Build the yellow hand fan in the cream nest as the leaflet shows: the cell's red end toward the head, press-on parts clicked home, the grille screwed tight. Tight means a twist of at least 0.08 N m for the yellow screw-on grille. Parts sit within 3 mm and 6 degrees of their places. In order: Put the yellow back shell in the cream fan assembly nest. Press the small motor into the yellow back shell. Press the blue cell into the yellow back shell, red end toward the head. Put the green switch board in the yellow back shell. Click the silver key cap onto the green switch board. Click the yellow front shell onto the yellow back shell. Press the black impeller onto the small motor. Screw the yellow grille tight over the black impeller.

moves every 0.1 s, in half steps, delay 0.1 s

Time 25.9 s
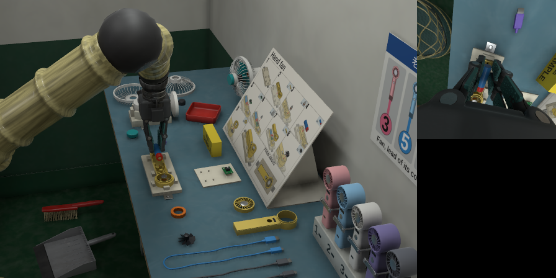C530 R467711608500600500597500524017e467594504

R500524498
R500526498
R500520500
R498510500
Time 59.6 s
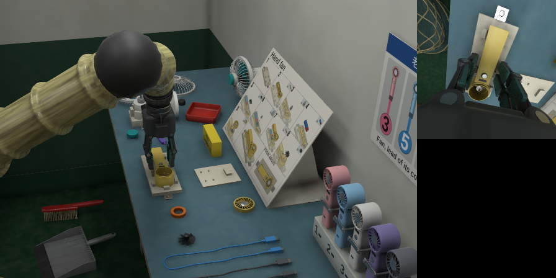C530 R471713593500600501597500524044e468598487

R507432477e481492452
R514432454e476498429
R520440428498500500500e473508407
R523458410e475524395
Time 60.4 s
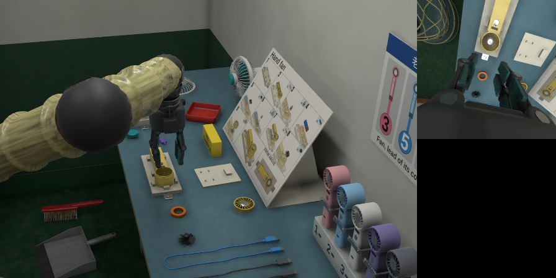C530 R480696561500600501597500524044e458609447

R528526397e478582400
R528528401e477592406
R527530407e476600415
R525528418e483620426
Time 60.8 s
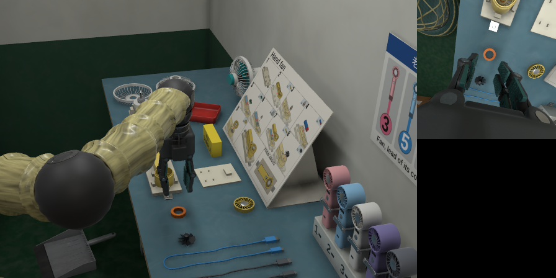C530 R486702540500600502597500525044e452630425

R521524432e491636439
R516522445e496640456
R511518462e499610476
R507510475e499568490
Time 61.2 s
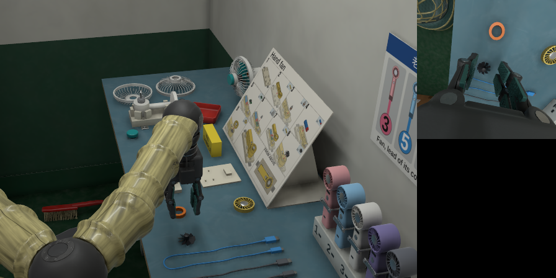C530 R489706529500600502597500525044e451653416

R502504488
R499502496
hold
hold
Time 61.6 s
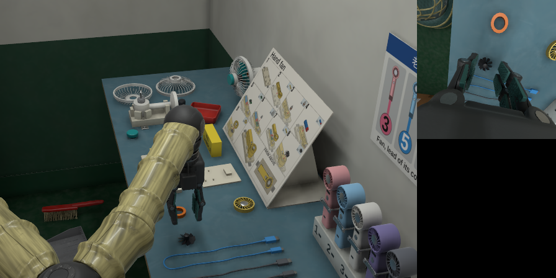C530 R490707526500600501597500525044e450664414

hold
hold
hold
R500498500
hold
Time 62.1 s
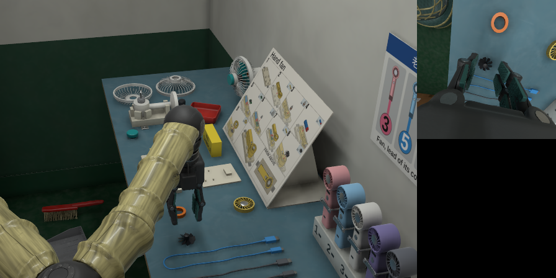C530 R490707526500600500597500524044e450663414

hold
hold
R498518502500500500480
R499536504e502512502
R499550506e505516503
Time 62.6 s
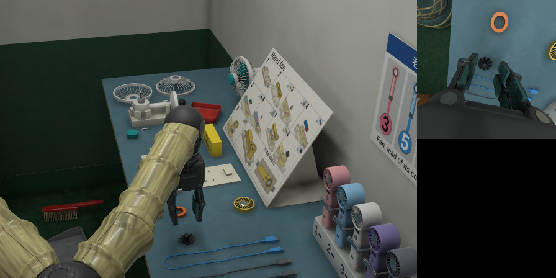C530 R490709526500600501597500524038e450664414

R499550506e505516503
R499540504e502514502
R498524500e498510500
Re500506500
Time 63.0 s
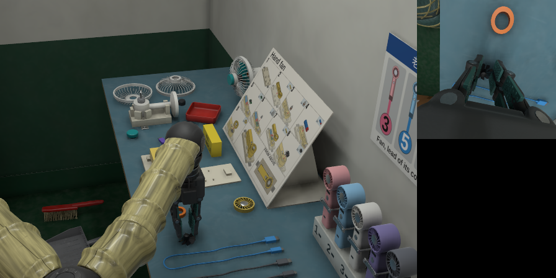C530 R490719527500600500597500524024e451667414

hold
hold
hold
R500500502500500500476
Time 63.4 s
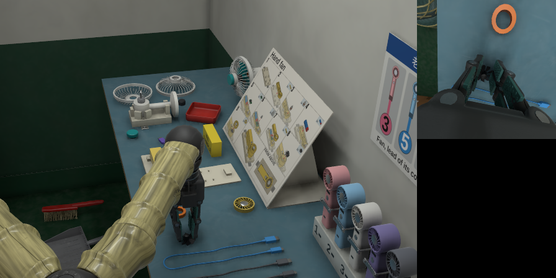C530 R490720527500600500597500524024e451667414

hold
hold
R498498500
hold
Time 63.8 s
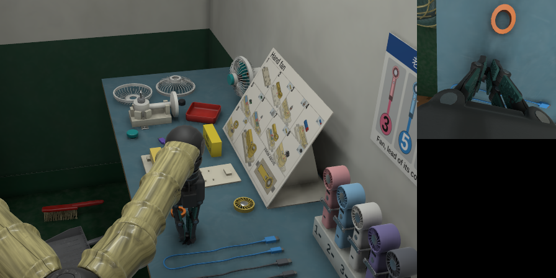C530 R490720527500600500597500524011e451667414

hold
hold
R500478500
R499452504e505490503
R494430517e512466514
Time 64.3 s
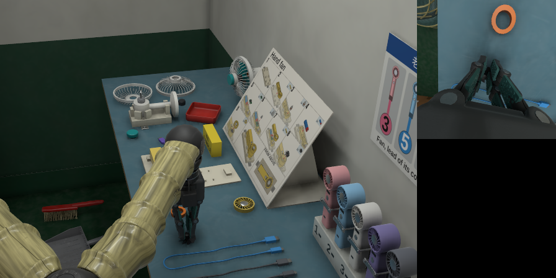C530 R491717527500600501597500524011e451666414

R489424534e520434525
R482426559e528404542
R473438581
R469462595
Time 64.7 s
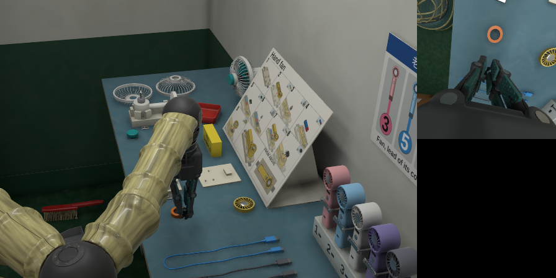C530 R488703534500600500597500524011e455654419

R468482602
R466500604
R466512604e536422598
R468520604e536438600
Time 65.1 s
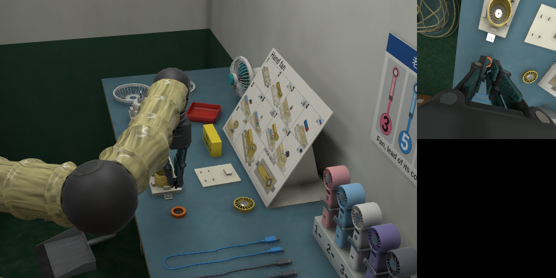C530 R480699558500600499597500524011e465624444

R472526599e531444603
R476530586e522448596
R481530567
R488522544
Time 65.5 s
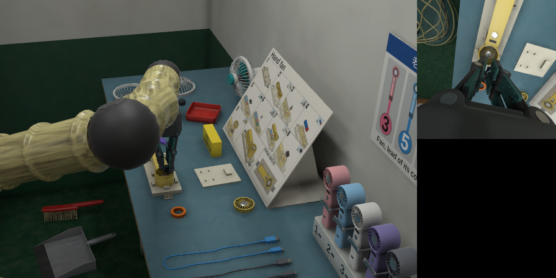C530 R475703576500600499597500524011e469615461

R493516525
hold
R498502502
R500500500
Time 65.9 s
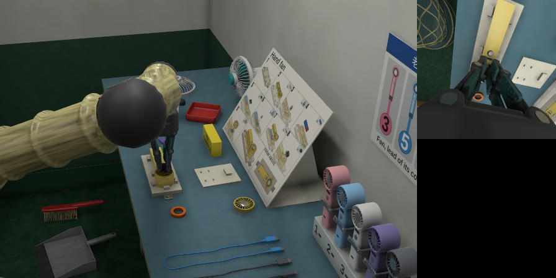C530 R474707583500600500597500524011e471612469

hold
hold
hold
R500506500
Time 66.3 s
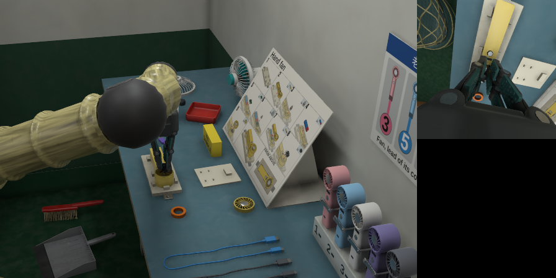C530 R474707583500600500597500524011e471612469

R500510500
R500510500
R500508500
hold
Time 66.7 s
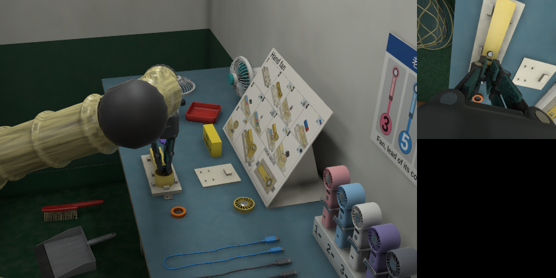C530 R474709582500600500597500524011e471613469

hold
hold
R498504500
R498510500
hold
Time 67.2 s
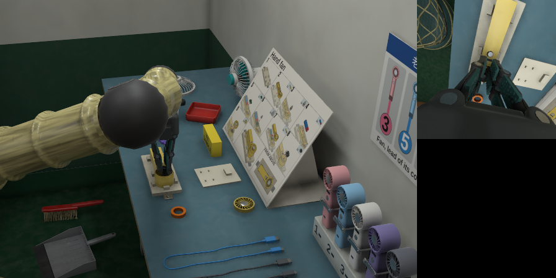C530 R474710582500600500597500524011e472613469

hold
hold
R500500500500500500510
R500500500500500500508
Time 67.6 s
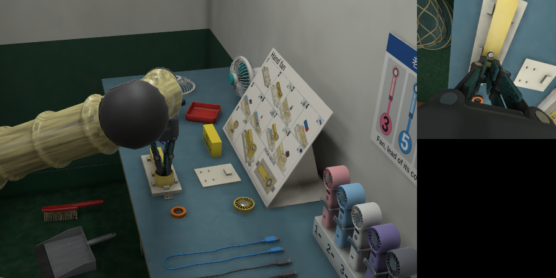C530 R474711582500600500597500524011e472613469

hold
hold
hold
R498494502
R500490502
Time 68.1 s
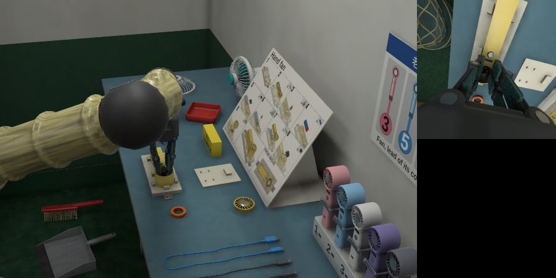C530 R474711582500600500597500524019e472613469

hold
hold
hold
R498498500500500500488
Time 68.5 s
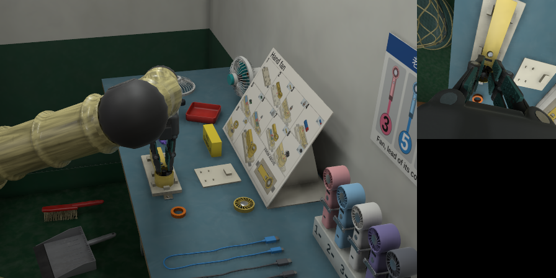C530 R474710582500600500597500524019e471613469

R498498500
hold
hold
R500504500
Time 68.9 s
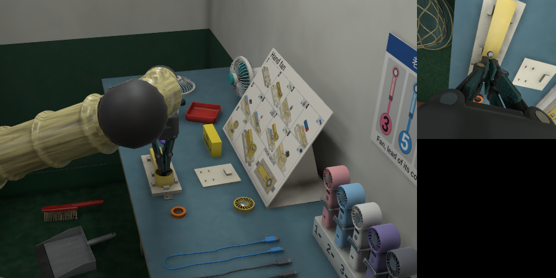C530 R474709582500600500597500524005e471613469

R500512500
R498518500
R498520500500500500497
R498522500
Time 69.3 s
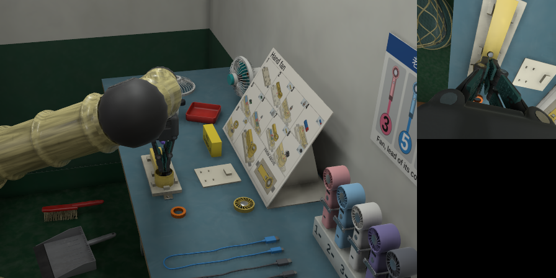C530 R474710582500600500597500524003e472613470

R500520500500500502507
R500516500500500502497
R500506500e505514493
R500502500e503510492
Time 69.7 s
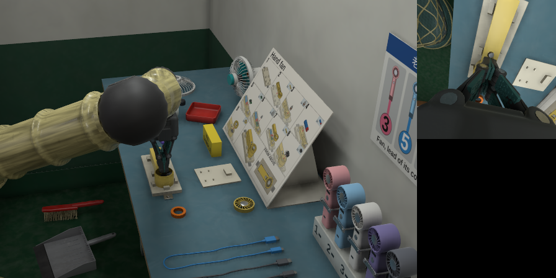C530 R473711582500600499597500524000e472612471

hold
R500502502502500500500
hold
R500502500
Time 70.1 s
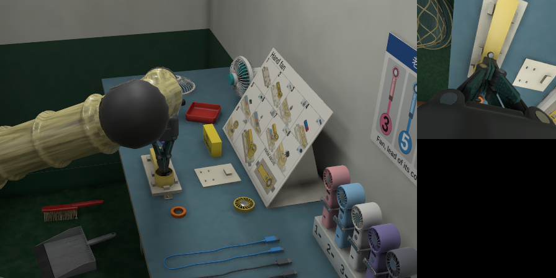C530 R474711583500600500597500524000e472613470

hold
hold
R500482500500494500506
R502462500500486500500
R510448497500474500500
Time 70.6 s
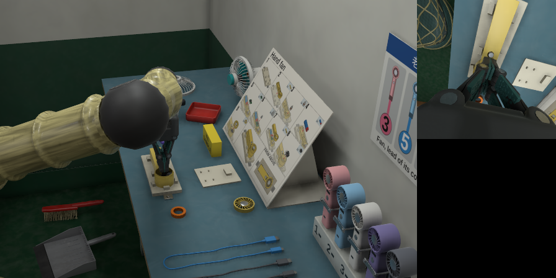C530 R474708582500600500596500527010e471612469

R517446492500466500500e492504475
R524450486500462500500e494510471
R532458481500462500500e496514472
R540464480500462500500e496516472
